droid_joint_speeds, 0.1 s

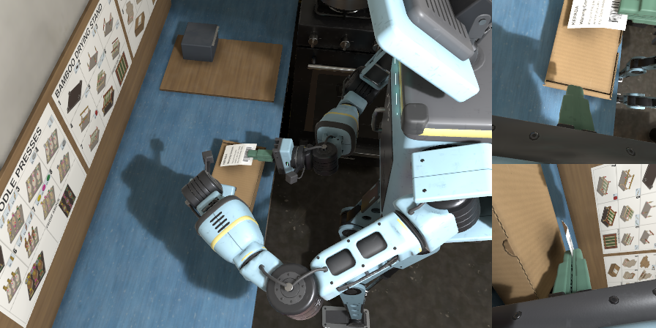R joints 24 15 -71 107 -55 -80 -10, 412 -37 920, 97 -8 -21, 21 -1 98, 0. L joints 71 36 -75 86 92 -68 -51, 481 113 941, -4 -49 -87, -100 8 0, 0. Torso joints 520. Base. Camera 300 745 2048, 9 -55 -83, -99 -14 -1

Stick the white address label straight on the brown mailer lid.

[0.02, -0.11, -0.02, -0.15, -0.04, 0.04, 0.03, 1.00, 0.00, 0.00, 0.00, 0.00, 0.00, 0.00, 0.00, 1.00, 0.000, 0.000, 0.000, 0.00]
